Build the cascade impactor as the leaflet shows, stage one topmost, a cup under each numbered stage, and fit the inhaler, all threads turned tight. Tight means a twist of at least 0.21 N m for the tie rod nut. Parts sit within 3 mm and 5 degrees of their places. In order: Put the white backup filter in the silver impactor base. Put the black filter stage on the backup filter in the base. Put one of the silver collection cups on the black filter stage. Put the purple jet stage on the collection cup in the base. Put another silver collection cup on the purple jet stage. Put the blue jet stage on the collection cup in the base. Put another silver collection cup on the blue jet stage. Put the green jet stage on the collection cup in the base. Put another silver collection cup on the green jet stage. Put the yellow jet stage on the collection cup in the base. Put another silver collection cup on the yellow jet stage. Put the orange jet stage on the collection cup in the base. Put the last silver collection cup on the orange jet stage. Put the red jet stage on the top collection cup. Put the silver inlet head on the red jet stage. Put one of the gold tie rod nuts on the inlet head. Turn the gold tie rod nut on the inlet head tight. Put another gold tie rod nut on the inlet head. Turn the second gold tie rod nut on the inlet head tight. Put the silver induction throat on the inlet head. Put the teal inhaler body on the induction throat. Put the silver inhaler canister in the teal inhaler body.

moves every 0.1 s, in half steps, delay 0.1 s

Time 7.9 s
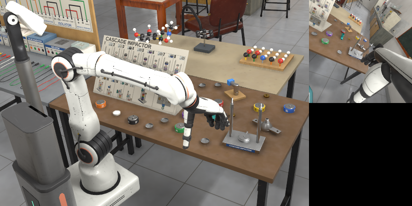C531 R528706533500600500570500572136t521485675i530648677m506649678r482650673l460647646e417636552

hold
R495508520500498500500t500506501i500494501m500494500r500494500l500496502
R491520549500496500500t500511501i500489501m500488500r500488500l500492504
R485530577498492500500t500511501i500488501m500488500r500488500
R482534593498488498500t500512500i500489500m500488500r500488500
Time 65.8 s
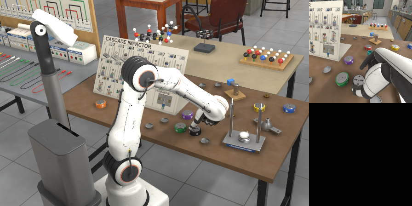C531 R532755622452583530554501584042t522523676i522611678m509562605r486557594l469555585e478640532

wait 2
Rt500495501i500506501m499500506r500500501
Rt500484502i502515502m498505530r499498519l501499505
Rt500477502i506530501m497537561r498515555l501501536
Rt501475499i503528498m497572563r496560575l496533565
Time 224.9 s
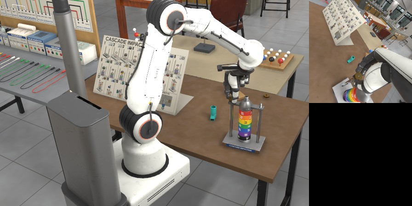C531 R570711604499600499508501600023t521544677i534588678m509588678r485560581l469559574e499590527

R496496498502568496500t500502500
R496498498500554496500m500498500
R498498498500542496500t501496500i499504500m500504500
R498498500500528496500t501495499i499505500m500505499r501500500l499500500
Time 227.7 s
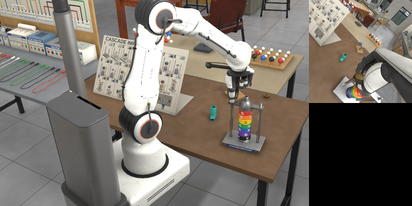C531 R570711604499600500537501593020t521546676i534587678m508586678r486558584l470558575e492588524

R498498498500538496500t501503499i499498499m500498499r500500499l500500499
R498496498500526498500t500499500i500499500m500499500r501500501l500500501
R498496498500514498500i500501500m500501500
Rt500498500i500501500m500502500r500500502
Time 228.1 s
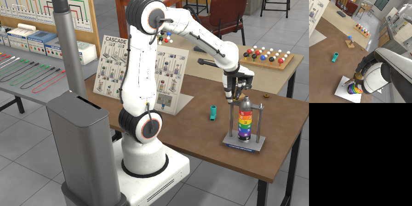C531 R570711604500600500555500583022t521544676i534588678m508587678r487558583l469558575e488588523

R498498498t500498500i500502500
Rt500497500i500502500m500503500
Rt500498500i500503500
Rt500499500i500502500
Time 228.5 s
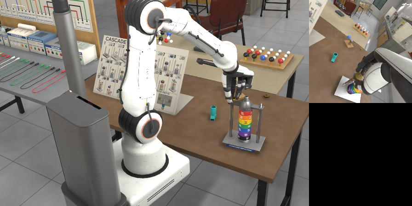C531 R570711603500600500556500583028t520542676i534591678m508590678r486558584l469558576e488587522

R500500498500498500500i500502500m500502500r500500503l501498503
R500500498500482500500r500501505l501498504
R500500498500464500500t501499501r500500505l500499503
R502498500500452500500r499501505l500499502
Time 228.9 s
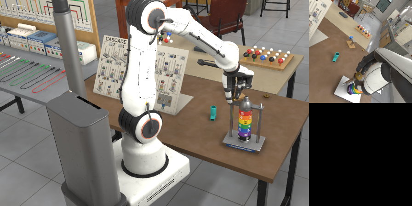C531 R570711603501600500540500592030t521541677i534593678m508592678r486558589l469557579e490588523

R502498500500442500500r499500503l500500502
R502498500500430502500r500500503l500500502
R500498498500420502500l500500502
R502500498500410502500m501500500r500499502l500500502
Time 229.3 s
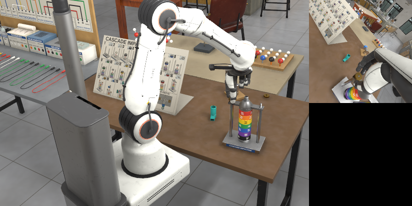C531 R570711603502600499493501600031t521540677i534593678m508592678r486558592l469556582e501591528

R502500498500406504500l501500502
R502500498500404504500t500504500i500497500m500497500l501499503
R500500500498404504500t500503499i500498499m500499499l501499502
R500500500498410504500t500507498i499497499m500497499r500500498l501500499
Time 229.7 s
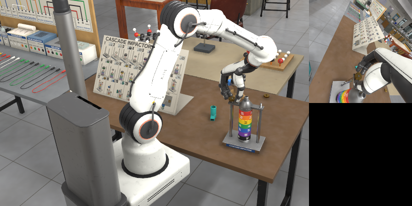C531 R570711604502600501429501570026t521543677i534591678m509591678r486557594l470555585e517600537

R500500500498440504500t500503500i500496500m500497500r500501500l501500500
Rt500503499i500499500m500498500r500500499
R498500498496528502500t500507498i500497499m500497499r500501497l500500498
R498500498498570500500t501509498i499497499r500500496l501500496
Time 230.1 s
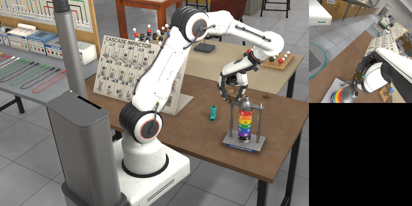C531 R571711604501600500418501557022t521545676i534589678m509588677r486557593l470556584e520603541

R498498496500590500500t501507498i499498499r500500496
R496498496502596500500t502507498i499497499r500500496l501501496
R496498498502592498500t502508498i499496499m500497499r500500496l501501496
R496496498502592496500r500501496
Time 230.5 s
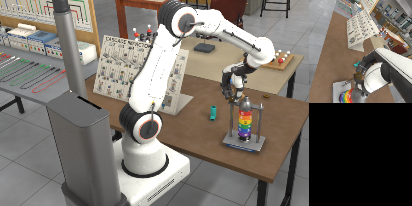C531 R571712603499600498473501596021t521546676i534589677m509588677r486557587l470557578e507594531

R496498498502586496500r500501496l500501497
R496498498502584496500t502509498i499496499r500501496l500501497
R496498500502570496500r499501496l500501497
R496498500502556496500
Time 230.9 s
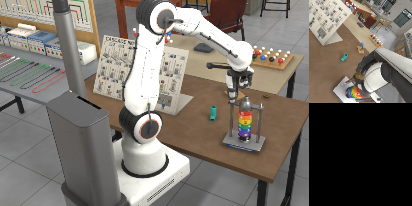C531 R570711603499600500534501594020t521547676i533589677m509588677r486558582l470558574e493589525

R498498500500544498500t501506498i500497499m500498499r500501499l500501499
R498498500500530498500t500501500i500499500m500499500r500500501l500500501
R498498500500510498500t500499500i500501500m500501500
R498498500500482498500t500498500i500502500m500502500
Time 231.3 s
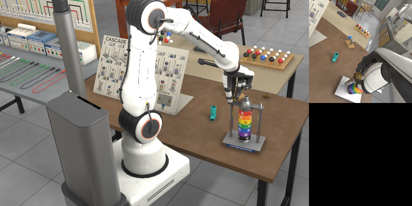C531 R570711603500600500554500584022t520546676i534589678m509589677r486558582l469558574e488588523

R500498498500462498500t501498500i500502500m500502500r500500501
R502498498500450498500i500502500
R502500498500440500500i499500500
R500500500500432502500i500499500
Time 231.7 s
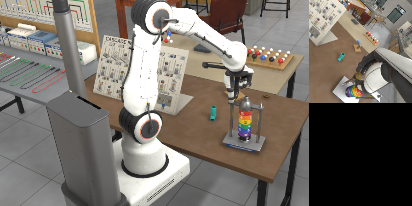C531 R570711603501600500520500598026t521543676i534592678m509591677r486558583l469558575e495589525

R502500500500418502500i500499500
R502500498500410502500
R502500498500406504500
R502500498498404504500t500502500i500498500m500497500r500499511l501497510
